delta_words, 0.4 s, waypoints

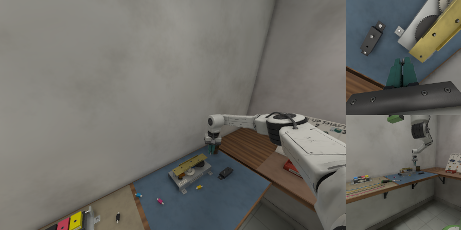R 253 514 624, 0 100 0, -99 0 14, 9. Base. Camera 1531, 0 37 93, 100 0 0

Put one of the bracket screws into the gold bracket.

R left 41 down 10 away 15 ccw 9 close 9 B500500500
